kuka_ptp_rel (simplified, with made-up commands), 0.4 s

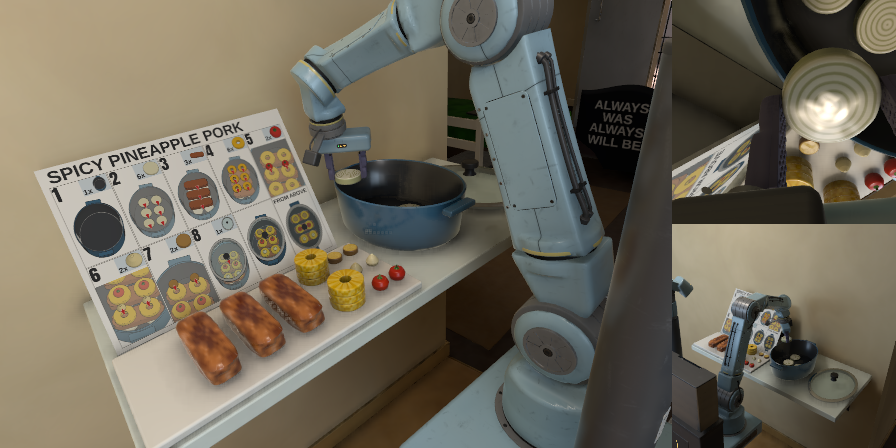R joints -4 13 2 97 -30 75 33, 529 21 136, 12 -12 -99, -70 -72 0, 52. Torso joints 355. Camera -124 479 432, 73 -50 -46, -61 -79 -11

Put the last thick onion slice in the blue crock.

PTP_REL {A1 8.36, A2 2.46, A3 -3.25, A4 -3.53, A5 2.64, A6 -0.57, A7 -12.25}
GRIP(49.0)
